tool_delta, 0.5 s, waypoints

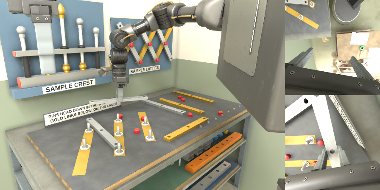R -109 329 989, 0 100 -1, -32 1 95, 30. L -168 56 375, 0 100 0, 41 0 -91, 110. Camera 433, 0 30 95, 100 -1 0

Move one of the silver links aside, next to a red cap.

R484513522499499492470 L499501500
